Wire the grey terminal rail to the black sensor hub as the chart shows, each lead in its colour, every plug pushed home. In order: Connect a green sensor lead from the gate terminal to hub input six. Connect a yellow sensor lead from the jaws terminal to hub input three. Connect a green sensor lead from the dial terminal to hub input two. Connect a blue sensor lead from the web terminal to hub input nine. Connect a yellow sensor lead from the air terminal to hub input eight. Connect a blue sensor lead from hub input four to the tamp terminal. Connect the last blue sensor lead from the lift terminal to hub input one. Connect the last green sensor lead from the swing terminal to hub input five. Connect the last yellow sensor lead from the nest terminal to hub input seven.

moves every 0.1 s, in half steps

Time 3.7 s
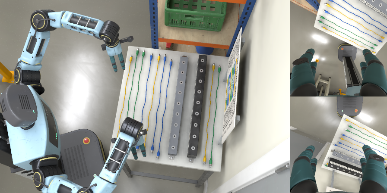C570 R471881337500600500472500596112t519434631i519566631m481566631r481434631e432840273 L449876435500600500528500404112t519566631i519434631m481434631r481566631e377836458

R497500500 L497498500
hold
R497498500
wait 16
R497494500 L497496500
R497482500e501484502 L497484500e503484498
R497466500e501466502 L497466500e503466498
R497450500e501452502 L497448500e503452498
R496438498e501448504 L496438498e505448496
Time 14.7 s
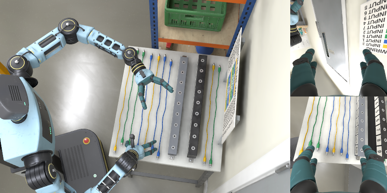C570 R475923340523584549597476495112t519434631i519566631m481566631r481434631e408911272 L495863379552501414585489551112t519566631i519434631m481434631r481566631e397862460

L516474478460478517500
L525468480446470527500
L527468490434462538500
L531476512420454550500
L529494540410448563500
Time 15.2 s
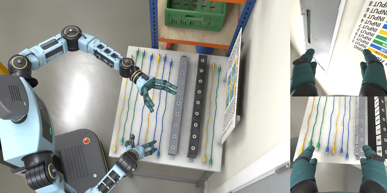C570 R475923340523584549597476495112t519434631i519566631m481566631r481434631e408911272 L502857377573483433568534565112t519566631i519434631m481434631r481566631e398874455

L524522574402444576500e475610456
L508558603398442587500e464608454
L487596621395440597500e454608450
L457632628395442601500e442606444
L425658624401444605500e433600442
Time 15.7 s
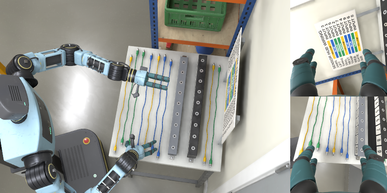C570 R475923340523584549597476495112t519434631i519566631m481566631r481434631e408911272 L503872400597512478494597524112t519566631i519434631m481434631r481566631e389898446

L394670612409448603500e428588441
L366670595418454602500e427576444
L349656575428458595500e427562447
L344636557441464585500e431548453
L352610541453472574500e442536461
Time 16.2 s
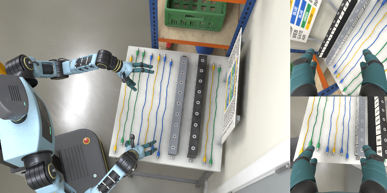C570 R475923340523584549597476495112t519434631i519566631m481566631r481434631e408911272 L474909421571568483433559456112t519566631i519434631m481434631r481566631e371915435

L370584528463478561500e453524470
L400558519473484547500e468516476
L434534511484490532500
L466516505
L487506502499498508500
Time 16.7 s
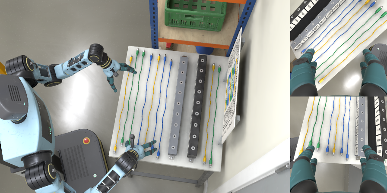C570 R475923340523584549597476495112t519434631i519566631m481566631r481434631e408911272 L453922425549583474425525439112t519566631i519434631m481434631r481566631e363919430

hold
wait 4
L497498500
hold
hold
L497498500
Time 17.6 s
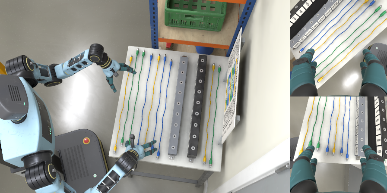C570 R475923340523584549597476495112t519434631i519566631m481566631r481434631e408911272 L452923425547584474425524439112t519566631i519434631m481434631r481566631e363919430

B503504496
B508513488
B514523478
B520532470
B525539463
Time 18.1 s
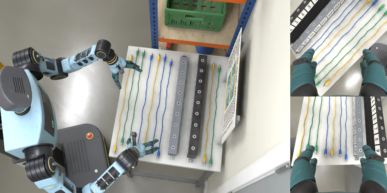C570 R477923343527584547596476488112t519434631i519566631m481566631r481434631e406911279 L461922429546584471420524445112t519566631i519434631m481434631r481566631e371919439

B529546457
B533550452
B535553449
B536554448
B535554449
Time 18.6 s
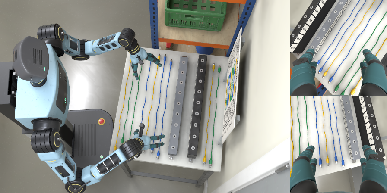C570 R485923351535584541592476470112t519434631i519566631m481566631r481434631e403911300 L485923439539584463411524461112t519566631i519434631m481434631r481566631e398919464

B533551451
B531547455
B527541461
B521534468
B516525476
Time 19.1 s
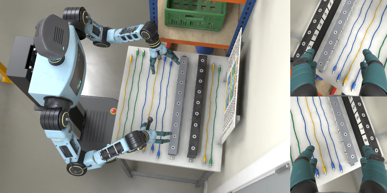C570 R493923357541584535587476457112t519434631i519566631m481566631r481434631e403911319 L506923443533584457406524474112t519566631i519434631m481434631r481566631e424919482

B510516484
B505506493
B509501499
B520499501
B530500500
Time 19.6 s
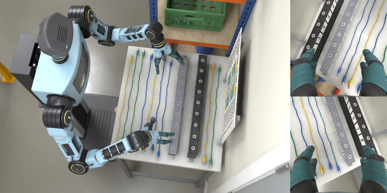C570 R497922355542584534586475455112t519434631i519566631m481566631r481434631e408911322 L512922441533584457406525476112t519566631i519434631m481434631r481566631e433919484

B533500500
B527500500
B514500500
R484492502500500497500
hold
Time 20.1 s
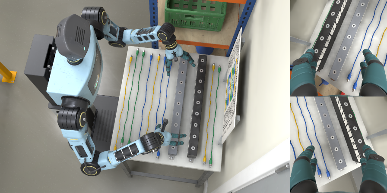C570 R508923354542584534586476455112t519434631i519566631m481566631r481434631e418911320 L523922440532584457406524476112t519566631i519434631m481434631r481566631e444919482

hold
hold
hold
hold
hold
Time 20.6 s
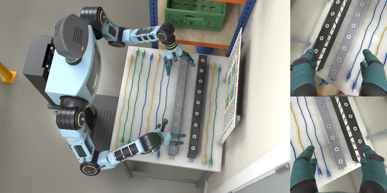C570 R509923354542584535586476455112t519434631i519566631m481566631r481434631e419911320 L523923440532584457406524476112t519566631i519434631m481434631r481566631e444919482

hold
hold
hold
R500500500
hold
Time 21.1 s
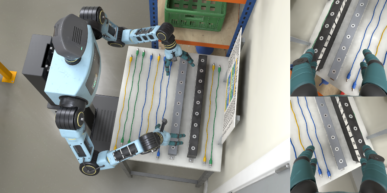C570 R508923354542584535586476455112t519434631i519566631m481566631r481434631e418911320 L523923440532584457406524476112t519566631i519434631m481434631r481566631e444919482

B506499500
B518498500
B531497500
B539496501
B541495501
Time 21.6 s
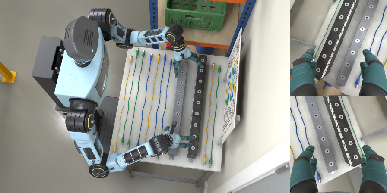C570 R522923351542584535586476455112t519434631i519566631m481566631r481434631e430911317 L537923437532584457406524476112t519566631i519434631m481434631r481566631e456919479

B536496500
B525497500
B511499500
hold
hold
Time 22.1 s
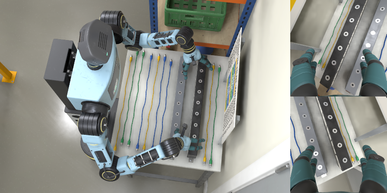C570 R530923348542584535586476455112t519434631i519566631m481566631r481434631e440911314 L544922434533584457406524476112t519566631i519434631m481434631r481566631e466919476

hold
hold
hold
hold
hold
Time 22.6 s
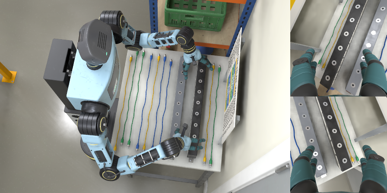C570 R530923348542584535586476455112t519434631i519566631m481566631r481434631e441911314 L545923434532584457406524476112t519566631i519434631m481434631r481566631e466919476

hold
hold
hold
Rt500502500i500499500m500499500r500501500 L498502501500500497500t500498500i500502500m500502500r500498500
R498498501498500501500t500507502i500490503m500490503r500510503 L497504502499502496500t500493502i500510503m500510503r500490503
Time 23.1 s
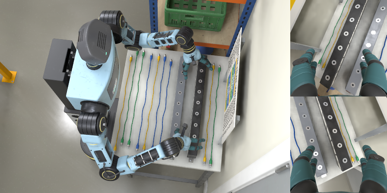C570 R530923348542584535586476455112t519435631i519565631m481565631r481435631e441911314 L545923434533584457406525476112t519565631i519435631m481435631r481565631e466919476

R497498500497500500500t500504500i500496500m500496500r500504500 L498504504500502493500t500496500i500505500m500505500r500496500
R499498498496500501500t500508502i500487503m500487503r500512503 L498506504500502493500t500492502i500513503m500513503r500487503
Rt500519503i500470503m500470503r500530503 L500506503501502494500t500481503i500530503m500530503r500470503
R500498500t500502499i500499499m500499499r500501499 L500506503501502494500t500498499i500501499m500501499r500499499
R500498500498498501500t500498498i500505497m500505497r500495497 L500506503502500493500t500502498i500495497m500495497r500505497
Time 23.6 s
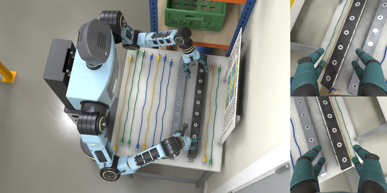C570 R531923348541585533586476455083t519448633i519547635m481547635r481453635e441911314 L545924435536582457407529478082t519552633i519453634m481453634r481547635e463919478

R500498500496498501500t500495497i500510496m500511496r500489496 L498506504501500492500t500505497i500490496m500490496r500510496
R500498500t500501498m500504497r500496497 L499506506501500492500t500499499
R502498499i500499499m500499499r500501499 L499506506501500492500i500502499m500502499r500499499
R502498499497500500500t500504499i500497499m500497499r500503499 L501506504502500493500t500496500i500503500m500503500r500497500
R502498499496500501500t500506501i500496500m500495500r500504500 L501506504502500493500t500496501i500506501m500506501r500494501
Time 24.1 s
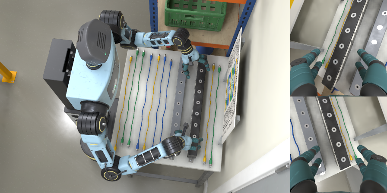C570 R531923347540586531587475457088t519448631i519552631m481553631r481447631e443910314 L546926436541581458409535478088t519552631i519448631m481448631r481552631e460920479

R500496497t500505501i500496500r500504500 L501506504502498493500t500483500i500525500m500525500r500475500
R502496496497500502500t500506500i500495500m500495500r500505500 L501506504504498492500t500497499i500504499m500504499r500497499
R503498498497498502500m500495500r500505500 L502506506506496491500t500498499i500501499m500501499r500499499
R503498498496498501500t500504499i500496500m500495500r500505500 L505506506509494491500t500497499i500504497m500504497r500495498
R505498496496498501500t500503497i500495498m500495498r500505499 L506508508510490490500t500489500i500515497m500515497r500484498
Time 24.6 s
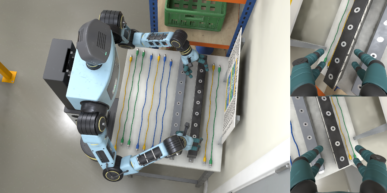C570 R532922347539588529587475458075t519456631i519547631m481546631r481453631e445910313 L547927437548580463412542477067t519543631i519460631m481460631r481541631e458920480

R507498492496498501500t500503496i500495497m500495496r500505497 L509510509513486491500t500497497i500501498m500501498r500498498
R510498490497498502500t500505500i500493500m500493500r500507500 L514508512518480494500t500497500i500504499m500504499r500497499
R512500489495498504500t500511497i500485500m500484500r500516500 L519508516522476496500t500504497i500494494m500494494r500507494
R515500489495496504500t500502494i500499496m500498495r500501496 L525506517523474501500t500499497i500499499m500499499r500501499
R515500489494496502500t500501499i500496499m500497499r500504499 L527506517520474507500t500491498i500512498m500512498r500487498
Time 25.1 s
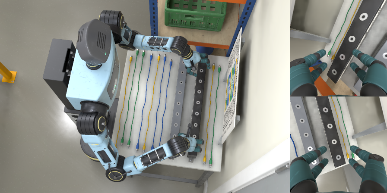C570 R535923344536589526589476461056t519464625i519536629m481535628r481464629e448908313 L552930441554582484418548470060t519539628i519463627m481463627r481538627e459920478

R513500491t500508499i500483495m500484495r500517495 L526506516515478511500t500498492i500501492m500501492r500499492
R510500490496498501500t500503493i500500491m500500492r500500491 L525506514512482513500t500499491
R509500491497498502500t500500492 L526506516508486514500t500502492i500495492m500495492r500507500
R508500494497498502500t500497492i500504489m500508492r500499486 L525506514505488516500t500497493i500501493m500501493
R506500495497498502500t500503494i500500494m500501494r500500494 L525508514503490515500t500494494i500505494m500505494
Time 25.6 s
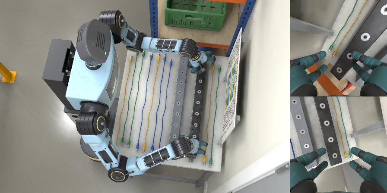C570 R537923342534591525590476464052t519466617i519534618m481534619r481468617e451906312 L557931444545589497417540463051t519534617i519466617m481466617r481544624e470918473

R508500497t500506494i500495494m500496494r500504494 L527512513503492515500t500493494i500506494m500506494
R509500496497498502500t500506495i500495495m500494494r500504495 L528516514502494513500t500495495i500505495m500505495
R510502497497498502500t500504496i500495495m500495495 L531518515501494514500t500496496i500504496m500504496
R510502497497498502500t500503497m500496496r500503496 L531520515501496514500t500497497i500503497m500503497
R512504496496498501500t500503497i500498497m500497497r500503497 L532520516501498512500t500497498i500503498m500503498
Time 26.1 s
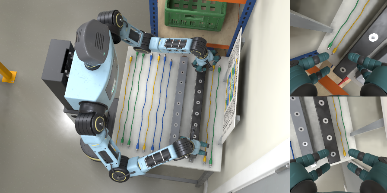C570 R538923340533591523591476466037t519474610i519527611m481527612r481473611e454905312 L561931446530595500413528459036t519526610i519474611m481474611r481556625e480914470

R516506495494498502500t500503499i500497498m500497498r500503498 L536522519501500512500t500497499i500503498m500503498
R520508493492498503500t500504499i500497498m500497498r500504499 L537524520501500512500t500496499i500506498m500506498r500474501
R524508492492496503500t500504500i500496499m500497499r500504500 L541524522501504512500t500491495i500514493m500514493r500455496
R530512490491496504500t500505500m500497499r500504500 L544524527502510513500t500490494i500516491m500516491r500446493
R539518486488494507500i500496500m500496500r500504500 L552526531502518513500t500489492i500518488m500518488r500434485
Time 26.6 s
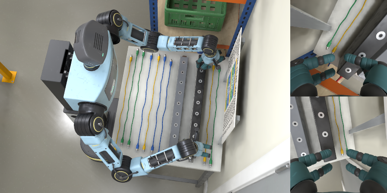C570 R542925337531593519592476469027t519480609i519523610m481524610r481478610e457903312 L564933448513599500408512462013t519517607i519488604m481488604r481565625e489907468

R549524482485494506500t500502499i500497498m500497498r500503498 L559526536504526512500t500491492i500513490m500513490r500428480
R560530476482492506500t500504497i500492496m500492496r500507496 L561524537503532510500t500493493i500507496m500507496
R566538475480492507500t500501500i500497500m500497500r500501500 L564524537502538506500t500496495i500501500m500501500r500428482
R567544476480490507500t500502499i500498499m500497499r500503499 L563530536501542504500t500499497i500496504m500496504r500430487
R564552478480490507500t500498502i500501502m500501502r500498502 L562538534498546501500t500501498i500494505m500494505r500431491
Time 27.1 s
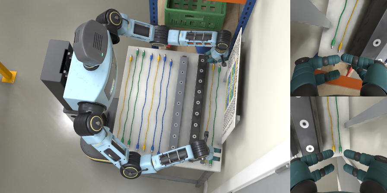C570 R553932331524597508595478479019t519483608i519518608m481518608r481483608e467898315 L574936454498600500401498488002t519512606i519494601m481494601r481523623e501895469

R553566484481492509500 L539576526494544499500t500507504i500486509m500486509r500476483
R533570488484492509500 L519568513491542491500t500506503r500505489
R515572497488494511500 L503568490493532483500
R506572505493496510500 L501560464494524472500r500505497
R503560510494500509500 L501546450498512467500
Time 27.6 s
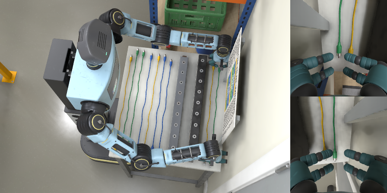C570 R561949330514599500598486486021t519481609i519519609m481519609r481481609e476895322 L579952453508600495401509515020t519519609i519482609m481482609r481518609e500896470

R501542512 L501528447501506467500
R500524510497500502500 L500512456502502472500
R498514507498500501500 L498502470502500479500
R496504505 L497500482
hold
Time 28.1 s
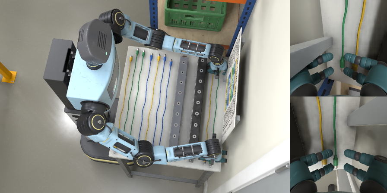C570 R561954331512599498598488486021t519481609i519519609m481519609r481481609e478895326 L580954445525597496404525516021t519519609i519481609m481481609r481519609e492904469

hold
R498500501
hold
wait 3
R495512496500502503500 L496502501501500504500
R495526494501504504500 L496508501501498509500
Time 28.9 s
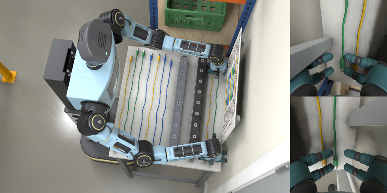C570 R561954331512599498598488485021t519481609i519519609m481519609r481481609e478895326 L579955445524597496404524516021t519519609i519481609m481481609r481519609e492904469

R496532495501504504500 L496514501502498513500
R500530500502502503500 L497520500503498518500
R503522500 L497522500501500519500
R502520499 L498520501502500516500
R502518499 L498520501
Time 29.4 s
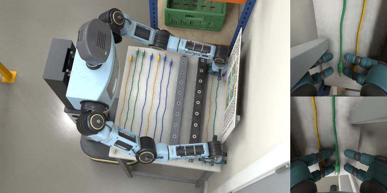C570 R561959331509600499598491484021t519481609i519519609m481519609r481484606e481892330 L579959445511599498402512515021t519519609i519481609m481481609r481517607e499898465

Rr500497505 L500522500501500504500
Rr500496506 Lr500504504
Rt500505500i500495500m500495500r500500505 Lt500495500i500505500m500505500r500500505
Rr500501504 L503516500r500499505
Rt500505500i500495500m500495500r500501504 Li500505500m500505500
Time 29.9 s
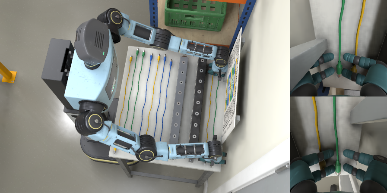C570 R561959331508600498598492484015t519485609i519516609m481516609r481486605e482891331 L578959445509600499402509515015t519515609i519484609m481484609r481513604e501895463

Rt500505500i500495500m500495500r500501504 Lt500495500i500505500m500505500r500499505
Rt500505500i500495500m500495500r500501505 L504516499t500495500i500505500m500505500r500500505
Rt500505500i500495500m500495500r500501505 Lt500495500i500505500m500500499r500505505
Rt500505500i500495500m500500499r500495505 Lt500495500i500505500m500499499r500505505
Rt500505500i500495500m500501499 Lt500495500i500505500
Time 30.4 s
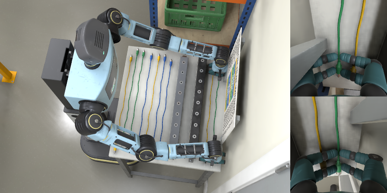C570 R561959331509600498598491484001t519492609i519509609m481513610r481489605e482892331 L578959446509600499402509515001t519509609i519491609m481487609r481512604e501895463

Rt500505500i500495500 Lt500495500i500505500
Rt500505500i500494500 Lt500495500i500506499r500504505
Rt500501499i500496499r500496505 Lt500499499i500502499
Rt500504496i500494495m500495497r500501502 Lt500496497i500506495m500506497r500499503
R503514498t500504496r500501502 Lt500496496i500507494r500498502
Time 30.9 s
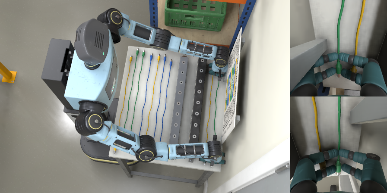C570 R561959331509600499598491484000t519494610i519507611m481513609r481488604e482892331 L578959445509600499402509516000t519506610i519492611m481487609r481512604e501895463

R504508499499500498500 L504508499498500497500i500507495
R504500499499500496500m500496498 L503500500499500496500t500496497i500506496m500503498r500500503
R503490500500500493500 L502490499497498492500i500506495m500504498
R500480500500500493500 L502480499499498491500i500507495r500499502
R496472501500500493500 L497474500499500491500
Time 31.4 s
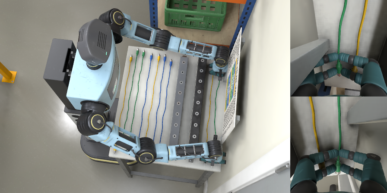C570 R562958330511599498598489484000t519494610i519507610m481510608r481487607e479894328 L579958445511599498402512515000t519506610i519493610m481490607r481512607e498898465

R491472501500500493500r500502499 L493472500
R491480501r500502499 L491482501499500496500i500506496m500501499r500499499
hold
hold
Lr500499500
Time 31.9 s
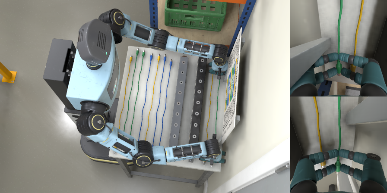C570 R562954331514599498598486484000t519494610i519507610m481510608r481487607e477895326 L579955445515599498402515515000t519506610i519493610m481490608r481512607e496900467

hold
hold
hold
hold
R499504498501500502500 L500502500500500503500
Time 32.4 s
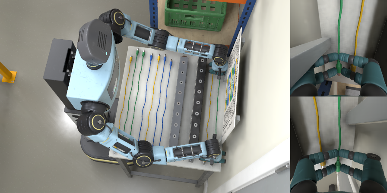C570 R562955331514599498598486484000t519494610i519507610m481510608r481487607e477895326 L579955445515599498402515515000t519506610i519493610m481490607r481513608e496900467

R500508500501500504500 L500506500499500506500
R500512500500500507500 L500512500500502507500
R498516501 L500514500
R497514500501500504500 L498514501501500504500
R497514500 L497512500
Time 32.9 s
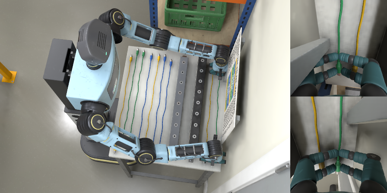C570 R562958331510599498598490484000t519494610i519507610m481510608r481487607e480893329 L579957445510599498402511516000t519506610i519493610m481490607r481513608e499897465

Rt500500498i500499497m500501500r500499500 L500508500t500500498i500502497m500499500r500501500
Rt500493499i500506499m500505501r500497501 Lt500507499i500494498m500495501r500503501
Rt500488499i500510499m500508501r500495501 Lt500512500i500490499m500492502r500506502
Rt500488500i500511500m500508501r500495502 Lt500511500i500489499r500505501
Rt500493500i500507500 Li500492500
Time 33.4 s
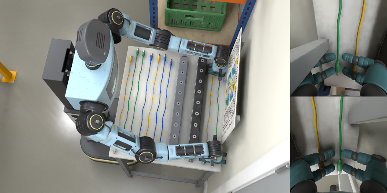C570 R561958331510600499598490484015t519484609i519515609m481516609r481483608e481893330 L579958445510599498402510515015t519516609i519485609m481484609r481517609e500896464

Rm500502500r500498501 Li500496500
Lm500499500
R500502500 L501502502
R500506500 L501506502
R500508500r500499500 L501510502
